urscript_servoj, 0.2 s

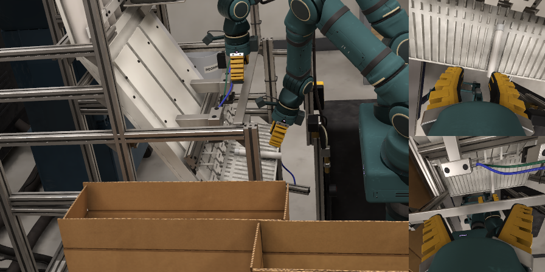R joints -11 26 14 100 -27 66 38, 510 -58 1098, 0 0 -100, 0 -100 0, 87. L joints -41 54 0 120 -88 31 124, 430 -103 861, 39 3 -92, 3 -100 -2, 46. Torso joints 95. Camera 267 1509 1829, 20 -84 -50, -98 -16 -12
servoj([-0.1968, 0.4535, 0.2475, 1.7462, -0.4682, 1.1517, 0.6639]) # right
rq_move(1) # right
servoj([-0.7123, 0.9399, -0.0031, 2.0981, -1.5362, 0.5346, 2.1725]) # left
rq_move(120) # left
set_torso([0.095])

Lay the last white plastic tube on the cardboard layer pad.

servoj([-0.7238, 1.0525, 0.0041, 1.9581, -1.5213, 0.5437, 2.1736]) # left
rq_move(124) # left
